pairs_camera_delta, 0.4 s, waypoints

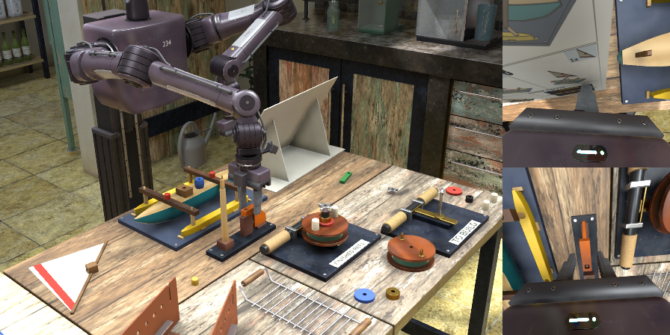R -3 106 1653, 2 91 41, 75 26 -61, 40. L -29 -52 2007, 22 91 35, -81 37 -45, 0. Base. Camera 1677, -3 -91 -42

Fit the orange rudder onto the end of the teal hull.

R: position x=+0 y=+2 z=+1 rotation rx=-0.1 ry=+0.0 rz=-0.1 grip=-40 | L: position x=+0 y=+1 z=+1 rotation rx=+0.0 ry=+0.0 rz=+0.1 grip=+1
